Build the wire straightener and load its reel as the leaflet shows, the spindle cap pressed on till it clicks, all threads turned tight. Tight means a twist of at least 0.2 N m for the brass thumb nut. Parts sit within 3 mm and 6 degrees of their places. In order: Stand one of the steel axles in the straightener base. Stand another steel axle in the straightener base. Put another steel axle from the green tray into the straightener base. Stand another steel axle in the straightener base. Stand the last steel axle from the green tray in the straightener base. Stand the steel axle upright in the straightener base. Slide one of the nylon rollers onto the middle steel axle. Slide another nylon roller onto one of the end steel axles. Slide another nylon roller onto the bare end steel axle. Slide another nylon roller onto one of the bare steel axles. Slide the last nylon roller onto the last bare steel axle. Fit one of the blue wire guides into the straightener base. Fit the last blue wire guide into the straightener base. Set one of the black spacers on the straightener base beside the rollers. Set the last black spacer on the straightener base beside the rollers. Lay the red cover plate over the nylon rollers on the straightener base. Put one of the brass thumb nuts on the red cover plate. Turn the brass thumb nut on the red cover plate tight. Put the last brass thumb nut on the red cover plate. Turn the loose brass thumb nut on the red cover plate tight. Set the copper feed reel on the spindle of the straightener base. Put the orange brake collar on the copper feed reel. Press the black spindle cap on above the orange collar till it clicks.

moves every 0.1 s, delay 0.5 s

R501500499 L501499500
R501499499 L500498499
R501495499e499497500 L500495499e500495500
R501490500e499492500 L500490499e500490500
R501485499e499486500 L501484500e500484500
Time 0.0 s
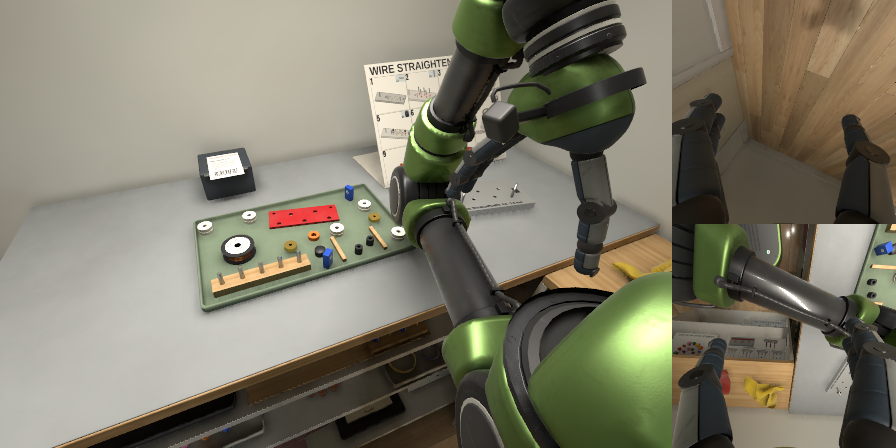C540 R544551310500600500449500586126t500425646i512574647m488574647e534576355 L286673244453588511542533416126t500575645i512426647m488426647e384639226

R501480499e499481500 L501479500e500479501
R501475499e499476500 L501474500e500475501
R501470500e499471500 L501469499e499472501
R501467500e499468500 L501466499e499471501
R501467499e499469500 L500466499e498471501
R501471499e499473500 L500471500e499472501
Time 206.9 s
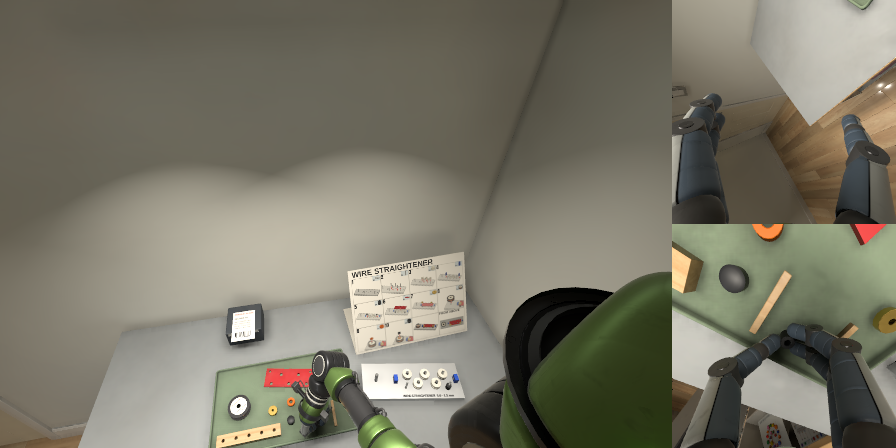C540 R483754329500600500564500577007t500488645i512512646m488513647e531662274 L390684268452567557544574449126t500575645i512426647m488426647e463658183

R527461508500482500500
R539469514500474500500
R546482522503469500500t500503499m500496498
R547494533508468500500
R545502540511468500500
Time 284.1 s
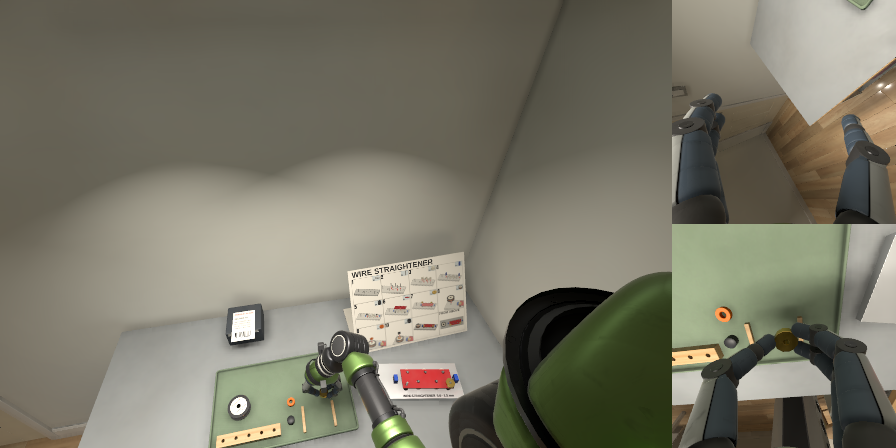C540 R490738345499600501598500518017t500483645i512517646m488517646e536663268 L390684268452567557543574449126t500575645i512426647m488426647e463658183

R569500509500483499500
R568500510500483499500
R566500509499483499500
R558503508499485498500
R547506506499488498500
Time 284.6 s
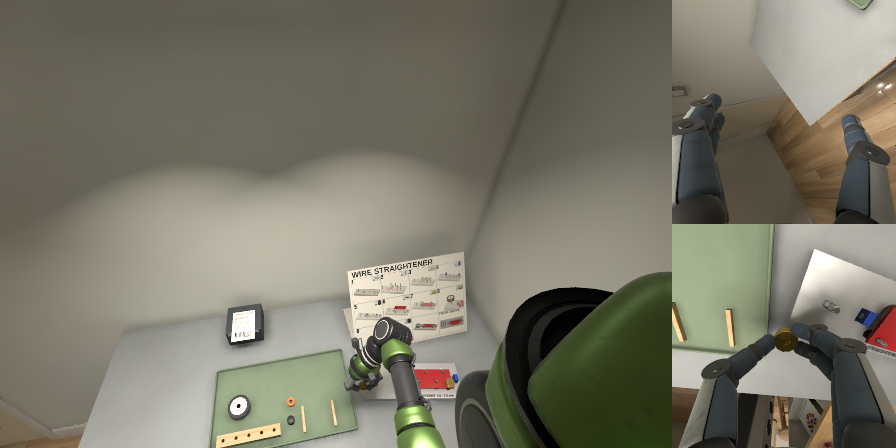C540 R522738349499600501590501543017t500483645i512517646m488517646e538662272 L390684268452567557543574449126t500575645i512426647m488426647e463658183

R530506504
hold
R505500500
hold
hold
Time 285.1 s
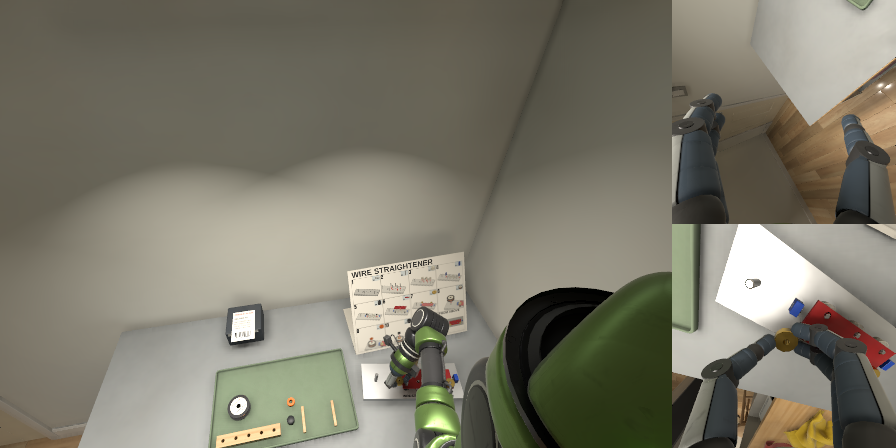C540 R547739353499600500578501562017t500483645i512517646m488517646e543661282 L390684268452567557543574449126t500575645i512426647m488426647e462658182

hold
hold
hold
R499499498
hold
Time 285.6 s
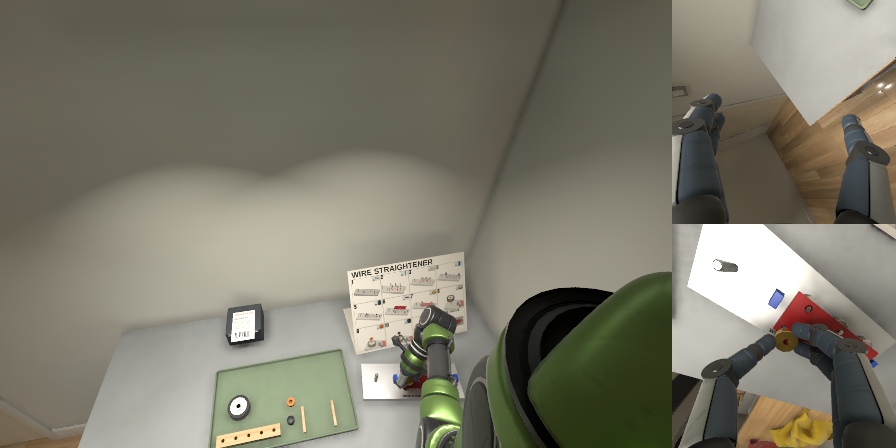C540 R551740353500600500577500564017t500483645i512517646m488517646e544660285 L390684268452567557543574449126t500575645i512426647m488426647e463658183

hold
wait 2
R499500500
R498502501
R499504500
R500506498
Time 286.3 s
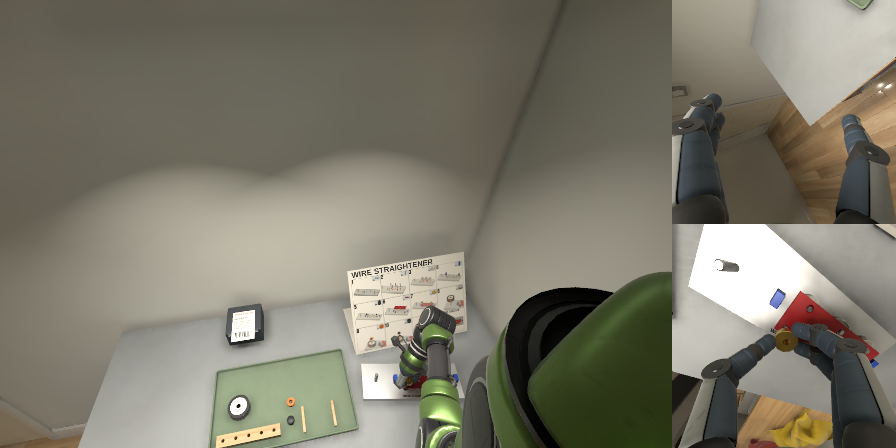C540 R551740353501600500577500564017t500483645i512517646m488517646e544660284 L390684268452567557543574449126t500575645i512426647m488426647e463658183

R501507498
R500508498
R500508499
R500507499
hold
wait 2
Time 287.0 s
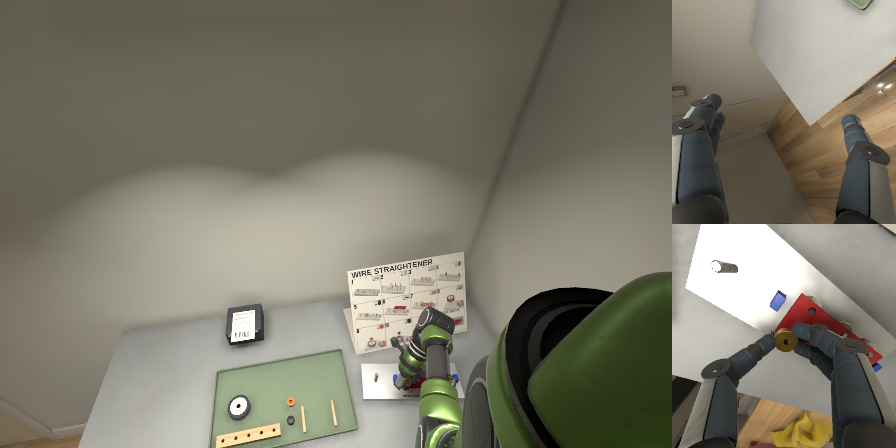C540 R551742353501600500577500564017t500483645i512517646m488517646e544660285 L390684268452567557543574449126t500575645i512426647m488426647e463658182

R499501499500514500500i500493497m500492497
R499501500500529500500t500508497i500492497m500491497
R500501500501546500500
R500501500501555500500t500509497
R500500501501560500500
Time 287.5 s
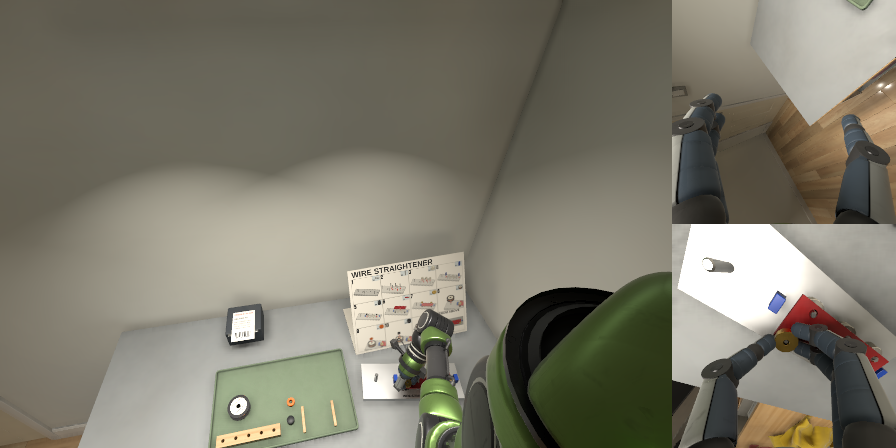C540 R551745353501600500577500564017t500483645i512516646m488517646e544660286 L390684268452567557543574449126t500575645i512426647m488426647e462658183

R500500501501562500500i500493498
R500501501501563501500
R501501501501563501500
R501501501501563500500
R501500500502563500500
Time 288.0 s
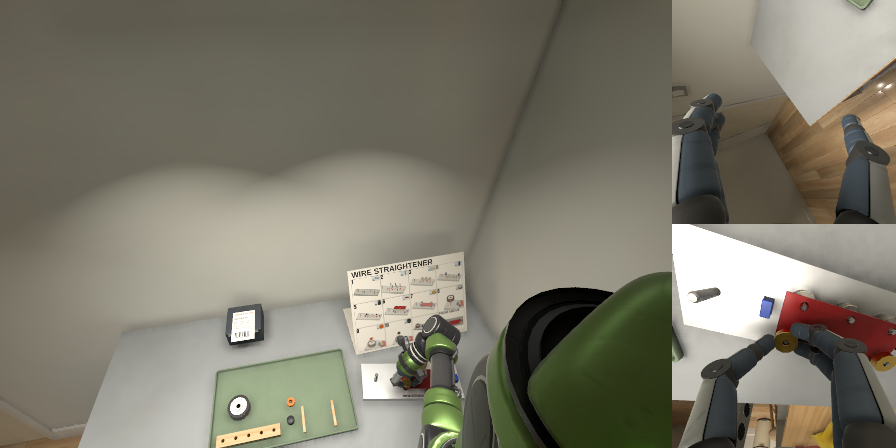C540 R551745354501600500596499528016t500483645i512516646m488517646e543661281 L390684268452567557543574449126t500575645i512426647m488426647e462658183

R501501500502563499500
R502501500502562500500
R501501500502557500500
R501500500502549500500t500507498i500495498m500494498
R501499500502532500500t500502499i500498499m500498499
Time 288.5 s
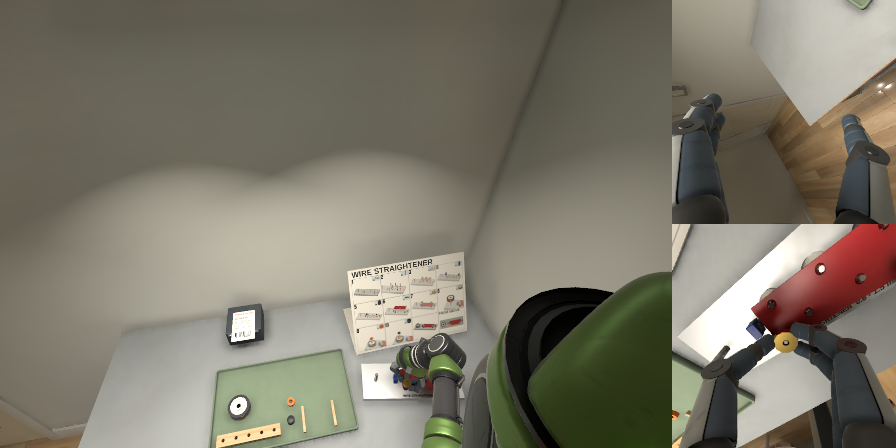C540 R551745355501600498577498436016t500483645i512516646m488517646e539663265 L390684268452567557543574449126t500575645i512426647m488426647e463658183

R501498500501514500500t500499500i500501500m500501500
R500498500501492499500t500498500i500502500m500502500
R500499500500474499500t500497500i500503500m500503500
R499499500500457500500
R499499500500446500500t500498500
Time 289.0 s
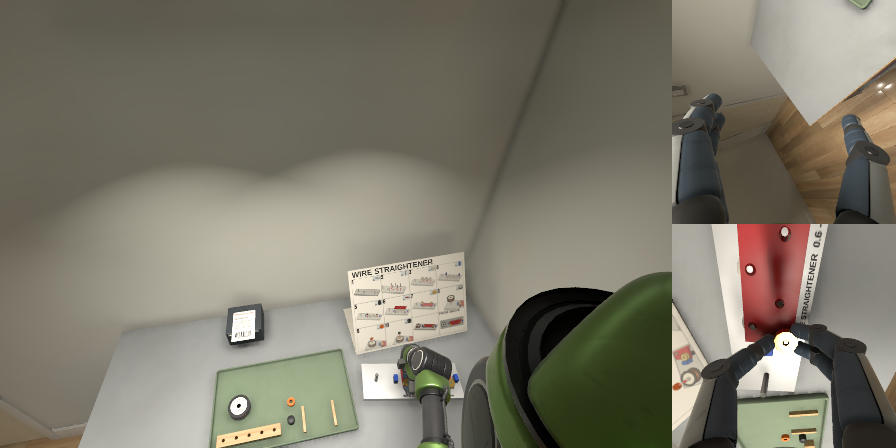C540 R552745354500600499512499401016t500483645i512516646m488517646e537663257 L390684268452567557544574449126t500575645i512426647m488426647e463658183

R498499500500439501500i500502500
R498499501501434501500t500499500
R499499500500432501500
R499499499500431501500t500499500
R499499499499431501500i500501500m500501500
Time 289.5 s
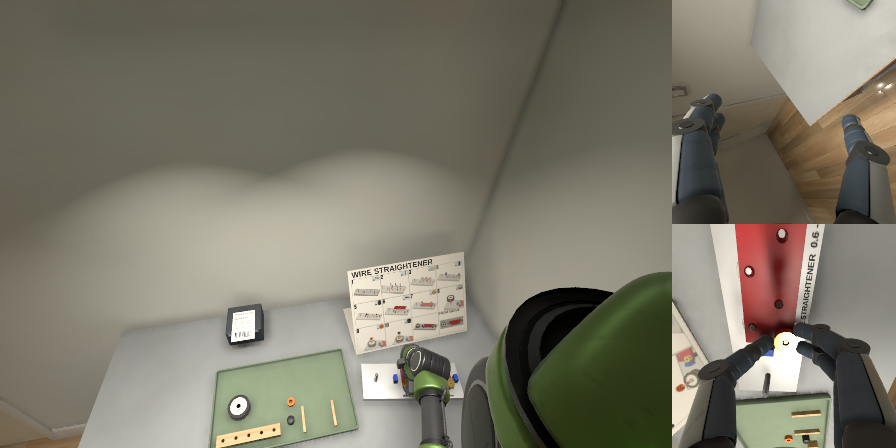C540 R552745354501600499530498405024t500479645i512519646m488521646e537663259 L390684268452567557543574449126t500575645i512426647m488426647e463658183

R499499498499431501500
R499499498498431500500t500499500
R500499497498431500500
R501499497498431500500
R501499497498432500500t500502500i500499500m500498500
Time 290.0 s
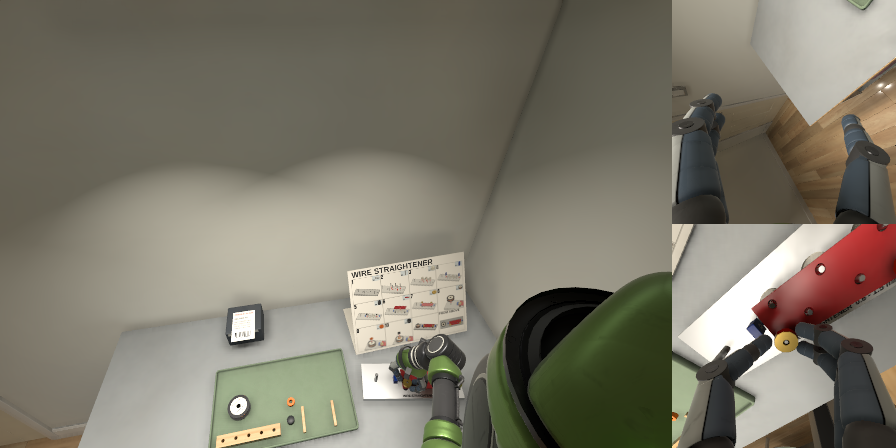C540 R551745354501600500595499469026t500478645i512521646m488521646e541662272 L390684268452567557543574449126t500575645i512426647m488426647e462658183

R501499497498443500500t500504500i500496500m500496500
R500499497499459499500
R500499497499479499500t500504500i500496500m500496500
R500499498500496500500t500504500i500496500m500501500
R500499499500515500500t500504500i500499500
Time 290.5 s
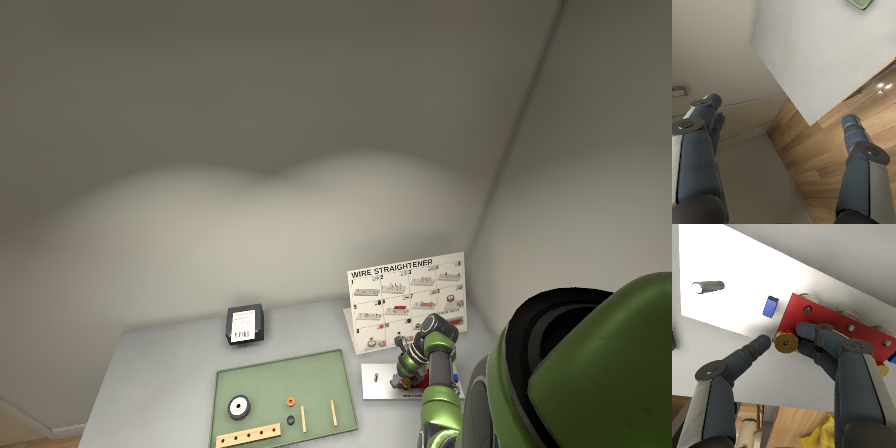C540 R551745354501600501584499554028t500477645i512521646m488522646e544660284 L390684268452567557543574449126t500575645i512426647m488426647e462658182

R500499500500530500500t500502499i500498499m500497499
R500499500500544500500t500505498i500496498m500492498
R500500501500554500500
R500500500501560500500t500506498i500496499
R500499501501562500500
